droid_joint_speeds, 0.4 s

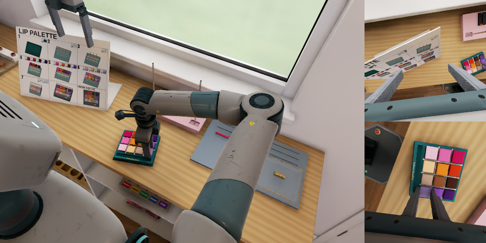R joints 93 7 -104 109 -92 76 -6, 467 68 37, 0 0 -100, 95 30 0, 28. L joints 117 57 -97 85 -77 106 -151, 605 458 317, 0 0 -100, 0 -100 0, 128. Torso joints 650. Base. Camera 42 -243 813, 60 26 -76, 45 -89 6

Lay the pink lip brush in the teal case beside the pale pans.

[0.01, 0.00, 0.01, 0.00, 0.02, 0.01, -0.01, 0.66, 0.00, 0.00, 0.00, 0.00, 0.00, 0.00, 0.00, 0.00, 0.000, 0.000, 0.000, 0.000]
